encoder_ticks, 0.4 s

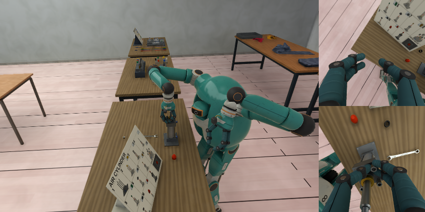R joints 105 44 -73 114 -77 89 -53, 351 -31 183, 1 -1 -100, 82 -58 1, 1, tips 0 -9 145, 12 9 145, -12 9 146. L joints 130 120 -89 127 -78 93 -47, 332 422 336, 42 8 -91, 16 -99 -2, 30, tips 0 24 146, 12 -23 147, -12 -23 147. Torso joints 482. Base. Camera 778 973 940, -30 -81 -51, -93 36 -3
3237,2551,1212,3347,1167,3060,1449,1,0,-9,145,12,9,145,-12,9,146,3532,3418,1039,3495,1166,3111,1509,30,0,24,146,12,-23,147,-12,-23,147,482,0,0,2048

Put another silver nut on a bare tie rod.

3239,2552,1213,3346,1169,3061,1458,3,0,-11,145,12,11,146,-12,11,146,3532,3418,1039,3495,1166,3111,1509,30,0,25,146,12,-23,147,-12,-23,147,482,0,0,2048
